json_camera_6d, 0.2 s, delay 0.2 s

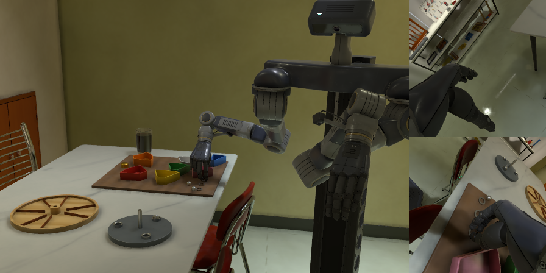R -2 163 1788, -1 97 24, -27 23 -94, 4, tips 15 38 125, 25 56 126, 6 59 123, -10 40 63, -21 39 57. L 302 149 986, -1 97 25, 52 -21 83, 96, tips 15 12 123, 21 -106 124, 4 -106 125, -12 -107 122, -28 -104 102. Base. Camera 627, 1 -97 -25
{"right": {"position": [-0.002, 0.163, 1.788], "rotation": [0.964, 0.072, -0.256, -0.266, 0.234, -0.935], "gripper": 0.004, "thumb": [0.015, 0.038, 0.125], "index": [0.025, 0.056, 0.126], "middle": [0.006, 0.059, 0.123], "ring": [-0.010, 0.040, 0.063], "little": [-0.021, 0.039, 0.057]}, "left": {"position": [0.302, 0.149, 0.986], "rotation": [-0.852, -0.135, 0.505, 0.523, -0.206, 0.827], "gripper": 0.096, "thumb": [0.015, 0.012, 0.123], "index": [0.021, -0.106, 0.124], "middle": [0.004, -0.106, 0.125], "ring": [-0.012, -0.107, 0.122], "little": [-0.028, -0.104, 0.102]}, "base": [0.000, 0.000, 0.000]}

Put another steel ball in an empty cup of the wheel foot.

{"right": {"position": [-0.001, 0.137, 1.782], "rotation": [0.964, 0.073, -0.254, -0.264, 0.234, -0.935], "gripper": 0.000, "thumb": [0.016, 0.050, 0.120], "index": [0.023, 0.046, 0.123], "middle": [0.006, 0.058, 0.123], "ring": [-0.010, 0.040, 0.060], "little": [-0.021, 0.040, 0.053]}, "left": {"position": [0.302, 0.149, 0.986], "rotation": [-0.852, -0.136, 0.505, 0.523, -0.206, 0.827], "gripper": 0.096, "thumb": [0.015, 0.012, 0.123], "index": [0.021, -0.106, 0.124], "middle": [0.004, -0.106, 0.125], "ring": [-0.012, -0.107, 0.122], "little": [-0.028, -0.104, 0.102]}, "base": [0.000, 0.000, 0.000]}
